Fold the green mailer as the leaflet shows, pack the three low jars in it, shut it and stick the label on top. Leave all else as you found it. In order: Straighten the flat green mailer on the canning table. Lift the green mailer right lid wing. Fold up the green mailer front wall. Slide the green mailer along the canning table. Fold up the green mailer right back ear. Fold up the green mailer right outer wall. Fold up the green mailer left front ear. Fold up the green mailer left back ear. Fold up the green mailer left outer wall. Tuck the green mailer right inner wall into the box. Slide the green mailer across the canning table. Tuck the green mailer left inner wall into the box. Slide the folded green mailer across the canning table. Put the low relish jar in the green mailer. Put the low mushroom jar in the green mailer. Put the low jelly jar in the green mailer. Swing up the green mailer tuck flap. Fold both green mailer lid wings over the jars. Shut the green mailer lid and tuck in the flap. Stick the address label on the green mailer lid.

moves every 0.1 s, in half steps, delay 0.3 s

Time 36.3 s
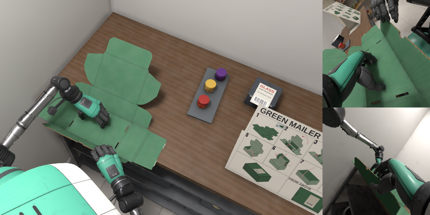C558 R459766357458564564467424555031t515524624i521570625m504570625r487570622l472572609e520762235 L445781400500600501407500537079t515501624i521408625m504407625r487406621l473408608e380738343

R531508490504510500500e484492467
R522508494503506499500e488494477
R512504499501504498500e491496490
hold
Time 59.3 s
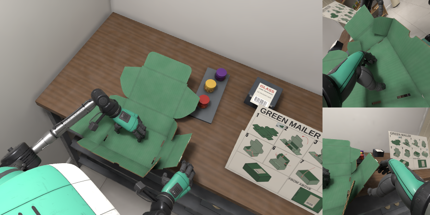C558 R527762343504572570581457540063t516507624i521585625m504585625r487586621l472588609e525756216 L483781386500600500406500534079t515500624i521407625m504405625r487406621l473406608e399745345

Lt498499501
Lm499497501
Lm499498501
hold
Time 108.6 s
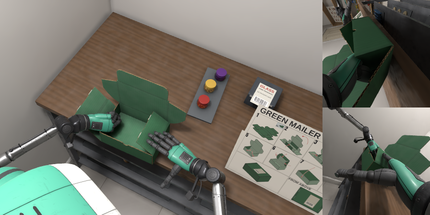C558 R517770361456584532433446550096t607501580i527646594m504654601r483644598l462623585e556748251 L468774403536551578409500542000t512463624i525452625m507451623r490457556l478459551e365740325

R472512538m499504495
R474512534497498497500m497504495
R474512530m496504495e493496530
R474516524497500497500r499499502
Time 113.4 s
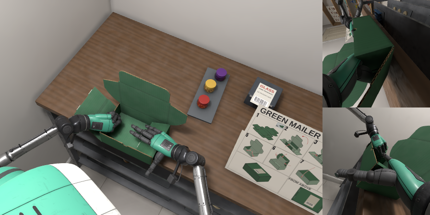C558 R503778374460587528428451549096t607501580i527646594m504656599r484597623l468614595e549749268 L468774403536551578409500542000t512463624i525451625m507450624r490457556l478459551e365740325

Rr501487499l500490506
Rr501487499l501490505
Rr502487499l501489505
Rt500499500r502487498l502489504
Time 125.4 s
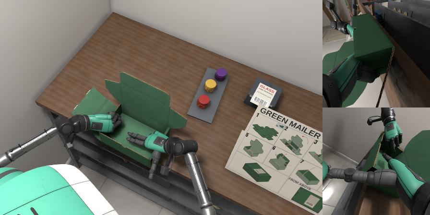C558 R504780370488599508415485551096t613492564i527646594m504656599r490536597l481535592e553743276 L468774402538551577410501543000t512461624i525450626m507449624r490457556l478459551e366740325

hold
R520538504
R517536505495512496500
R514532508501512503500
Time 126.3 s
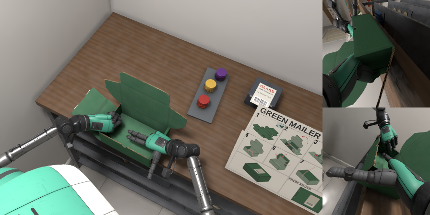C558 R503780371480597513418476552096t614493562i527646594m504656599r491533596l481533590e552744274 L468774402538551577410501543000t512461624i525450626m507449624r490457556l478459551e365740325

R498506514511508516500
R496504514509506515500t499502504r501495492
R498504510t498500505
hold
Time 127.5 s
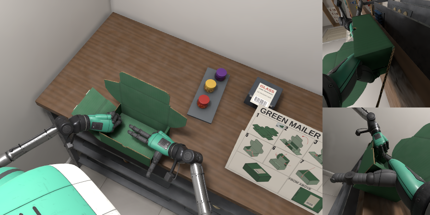C558 R501778374464590525426456551096t605489576i527646594m504656599r492528590l482530584e549749270 L468774402537551578410500543000t512462624i525451625m507449624r490457556l478459551e365740325

Rt498500502r500496491l502499495
Rt498500502
Rt498501503l502499495
Rl503497493
Rl503497492
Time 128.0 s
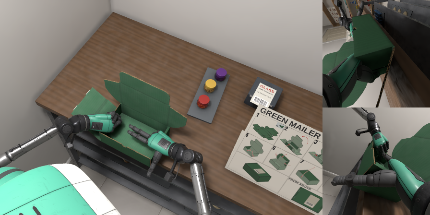C558 R501778374463590525426456550096t602487580i527646594m504656599r491528589l482531582e549749270 L468774402537551578410500543000t512462624i525450625m507449624r490457556l478459551e365740325

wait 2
R504508502493504490500
R509510500488504484500
R512510499487504481500
R513510499485504480500
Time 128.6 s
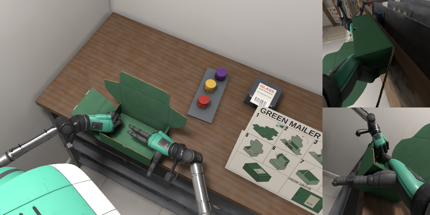C558 R501778374463589525426455550096t602488581i527646594m504656599r491527588l482531581e549749270 L468774402537551578410500543000t512462624i525450625m507449624r490457556l478459551e365740325

R514512498483506479500t501503501e520478513
R519514497481508479500
R521516496479508478500t502503499
R521516496477510477500t502501497
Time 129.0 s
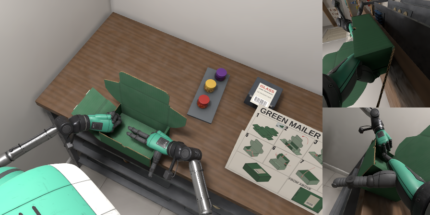C558 R502779373473595518420467551096t600485582i527646594m504656600r491530590l482533582e552745272 L468774402537551578410501543000t512461624i525450626m507449624r490457556l478459551e365740325

R524518495476512476500
R528520497474514475500
R529522498475516473500
R531524498475518473500
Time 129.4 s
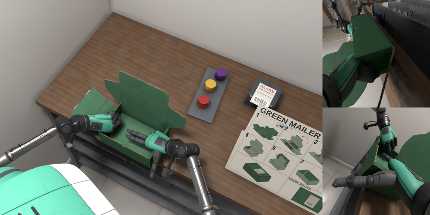C558 R503779371484598513416480550096t600485581i527646594m504656599r491534591l482535583e554742275 L468774402538551578410501543000t512461624i525450626m507449624r490457556l478459551e365740325

R530526500475520478500
R530528502476522481500
R529532504
R526534505481524487500
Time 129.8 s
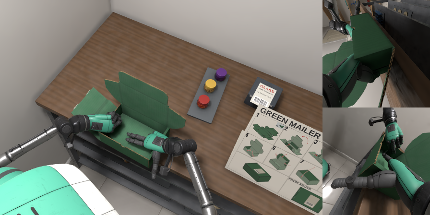C558 R504779370494599508413490549096t601484580i527646594m504656600r490537593l482537583e554741277 L468774402538550578410501544000t512461624i525450626m507449624r490457556l478459551e365740325

R524534506484524491500
R523532508485524494500
R519532511486524496500
R517534510487524499500
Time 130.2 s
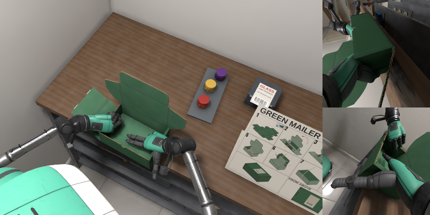C558 R505780369495600507413492548096t601484580i527646594m504656599r490538593l482538583e554740277 L469774402538550578410501543000t512461624i525450626m507449624r490457556l478459551e366740325

R517534510
hold
hold
R517530510487520499500
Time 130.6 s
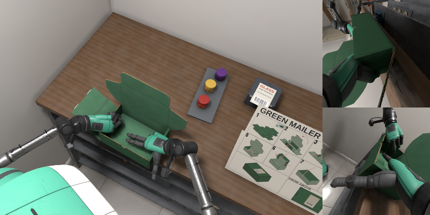C558 R504781370488599511414484548096t602485579i527646594m504656600r490535592l483536582e554742276 L469774402537550578410500543000t512461624i525450626m507448624r490457556l478459551e366740325

R514524513491520505500
R511520516494520508500
R509518515496518509500
R506514516498516510500
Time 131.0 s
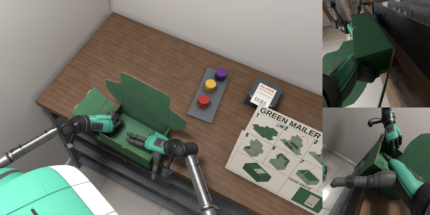C558 R504781370486598512414482549096t602485579i527646594m504656600r490535592l483536582e554743275 L469774402537550578410501543000t512461624i525450626m507448624r490457556l478459551e366740325

R504510515499514513500
R502508516501512513500
R500504515502512514500
R498502514504510515500
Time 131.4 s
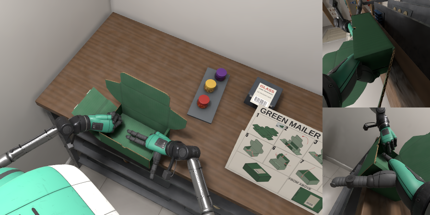C558 R502780372476595518418470550096t602485579i527646594m504656600r491531591l483533582e552745272 L469774402537550578410500543000t512461624i525450626m507449624r490457556l478459551e365740325

R496500514504508515500
R497502512
hold
R500506509498506499500
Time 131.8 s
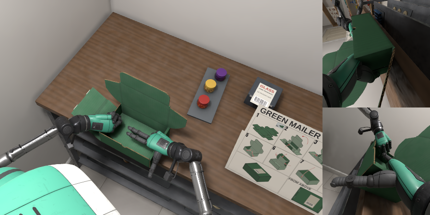C558 R501778373467591523423459549096t602485579i527646594m504656600r491528588l483531580e550747271 L468774402536551578409500542000t512462624i525451625m507449624r490457556l478459551e365740325

hold
hold
Rr500501497l500500497
Rr501499495l500499495
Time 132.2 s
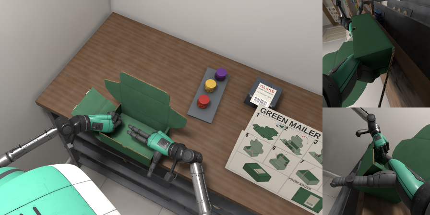C558 R501778374463589525426455549096t602485579i527646594m504656600r491527587l484530579e549748270 L468774402536551578409500542000t512462624i525451625m507449624r490457556l478459551e365740325

hold
hold
R499506506r500499495
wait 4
R503506503493504490500
R505508502488504484500
R510508502487504481500
R512510499485504480500
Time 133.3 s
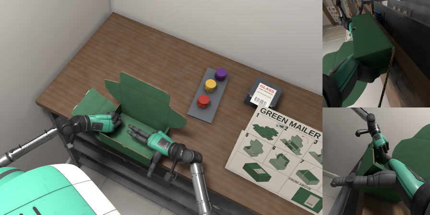C558 R501778374465590524425457550096t602486579i527646594m504656600r492528586l483532578e550748270 L468774403536551578409500542000t512462624i525451625m507449624r490457556l478459551e365740325

R513512499483506479500
R516514498481506479500t501503500
R519514497481508479500
R519516497479510478500t502502499
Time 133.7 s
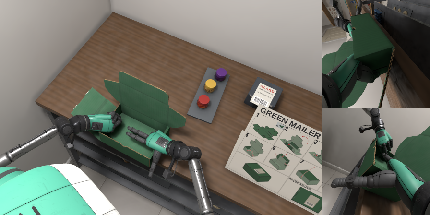C558 R502778373474595518420468551096t601485580i527646594m504656600r491531588l483534579e552746272 L468774403537551578409500542000t512462624i525450626m507449624r490457556l478459551e365740325

R522516499477512477500
R525518498477514477500
R527520499476516476500
R527522499474516475500
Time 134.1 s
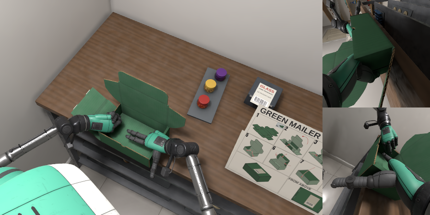C558 R503779371485598512416481550096t601485580i527646594m504656600r491535589l483536580e553743275 L468774403537550578410501543000t512462624i525450626m507449624r490457556l478459551e365740325

R526524501475518478500
R526526501478522481500
R525528502
R524530506483524490500
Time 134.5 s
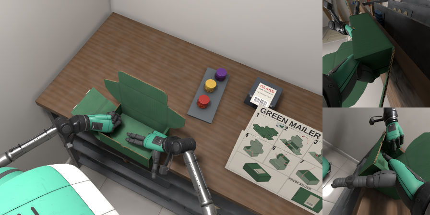C558 R505779370495600507413492548096t601485581i527646594m504656600r490538590l483538580e554740278 L468774402538550578410501543000t512461624i525450626m507449624r490457556l478459551e365740325

R520530509485526495500
R519530511486526496500
R517528512487524499500
R514530513487522501500
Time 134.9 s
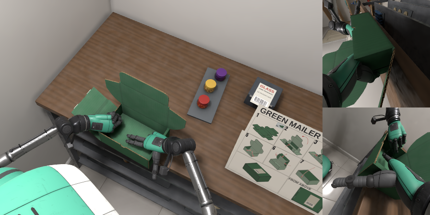C558 R505781369494600508413491548096t601485581i527646594m504656600r490538590l483538580e554741277 L469774402538550578410501543000t512461624i525450626m507449624r490457556l478459551e366740325

R515530511486522498500
hold
hold
R512526512488520501500
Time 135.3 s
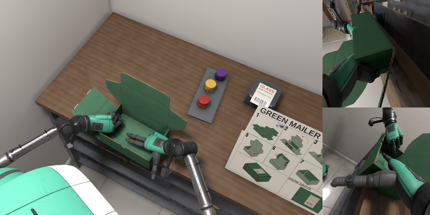C558 R504781370489599511414485548096t602486580i527646594m504656600r491536590l484537579e554742276 L469774402537550578410500543000t512461624i525450626m507448624r490457556l478459551e366740325

R509520515494520508500
R505514518496518514500
R503512519498516514500
R501508518502516516500
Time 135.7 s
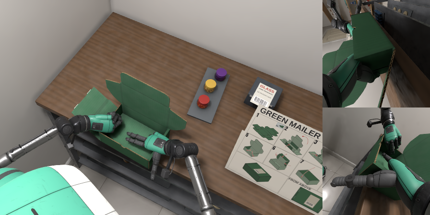C558 R503780371484598514415479549096t603486579i527646594m504656600r491534590l484536579e553743274 L469774402537550578410500543000t512461624i525450626m507449624r490457556l478459551e366740325

R497504516503514519500
R495502517505510519500
R493500516505508518500t500501501
R495502511501508512500r500498495
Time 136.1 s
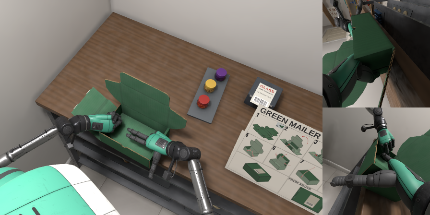C558 R502779373473594520420466550096t603486579i527646594m504656600r491531588l484533579e552745272 L468774402537550578409500542000t512462624i525451625m507449624r490457556l478459551e365740325

R498504510498506504500t500501501
hold
hold
Rr500500495l499499496
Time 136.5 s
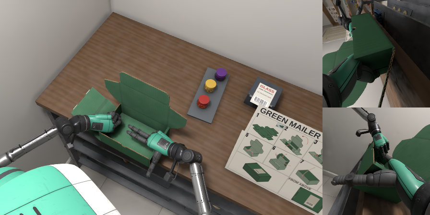C558 R501778374463589525425455549096t603489580i527646594m504656600r491528585l484532577e549748270 L468774403536550578409500542000t512462624i525451625m507449624r490457556l478459551e365740325

Rr500499494l500498494
hold
Rr500498494
Rr500497492
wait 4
R503506503491504491500
R506508501488504484500
R511510500485506480500
